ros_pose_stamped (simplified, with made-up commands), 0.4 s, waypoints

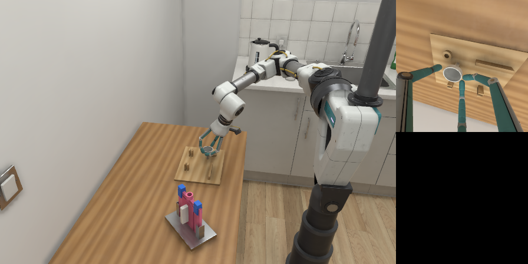R 451 -332 68, 38 -15 -91, 36 93 0, 42, tips 0 -65 200, 7 4 200, -7 4 200. Base. Camera 332 834 894, 11 -85 -52, -99 -13 0
pose: {position: {x: 0.4510, y: -0.3317, z: 0.0682}, orientation: {x: 0.182, y: 0.961, z: -0.037, w: 0.207}}
gripper: {position: 0.0417}
thumb: {thumb_x: 0.0000, thumb_y: -0.0646, thumb_z: 0.1997}
index: {index_x: 0.0074, index_y: 0.0041, index_z: 0.1995}
middle: {middle_x: -0.0074, middle_y: 0.0043, middle_z: 0.1996}
base: {forward: 0.0000, left: 0.0000, turn_left: 0.000}

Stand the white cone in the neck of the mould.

pose: {position: {x: 0.4526, y: -0.3321, z: 0.0644}, orientation: {x: 0.182, y: 0.961, z: -0.037, w: 0.206}}
gripper: {position: 0.0413}
thumb: {thumb_x: 0.0000, thumb_y: -0.0648, thumb_z: 0.1997}
index: {index_x: 0.0077, index_y: 0.0046, index_z: 0.2000}
middle: {middle_x: -0.0079, middle_y: 0.0044, middle_z: 0.1991}
base: {forward: 0.0001, left: -0.0001, turn_left: 0.000}
